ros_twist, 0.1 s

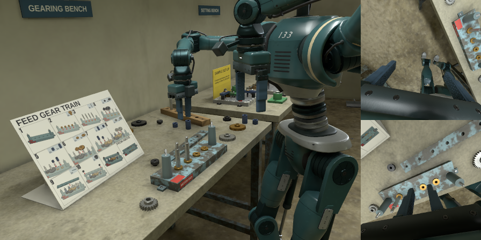R 420 -109 177, 1 0 -100, -83 -55 -1, 30. L 324 261 307, 0 0 -100, 0 -100 0, 110. Base. Camera 618 923 492, -17 -94 -30, -98 19 -6

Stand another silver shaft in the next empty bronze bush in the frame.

right_twist: {linear: {x: -0.034, y: -0.236, z: -0.003}, angular: {x: 0.00, y: 0.03, z: -0.06}}
right_gripper: {position: 0.030}
left_twist: {linear: {x: 0.000, y: 0.000, z: 0.000}, angular: {x: 0.00, y: 0.00, z: 0.00}}
left_gripper: {position: 0.110}
cmd_vel: {linear: {x: 0.000, y: 0.000}, angular: {z: 0.00}}
